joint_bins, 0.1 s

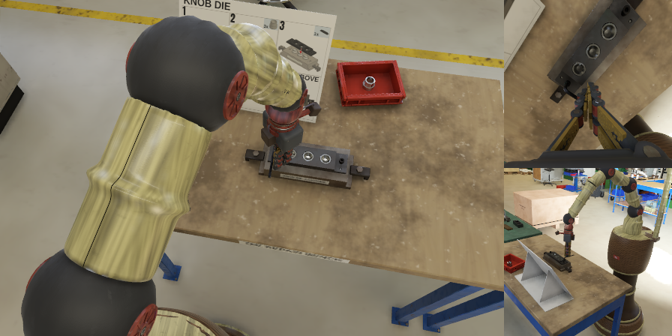R joints 18 27 28 90 0 34 -147, 587 -182 89, 1 0 -100, -78 -62 0, 0. Torso joints 310. Base. Camera 89 -196 968, 47 8 -88, 13 -99 -2

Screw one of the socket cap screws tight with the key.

128 128 128 128 128 128 128 1 128 128 128 128
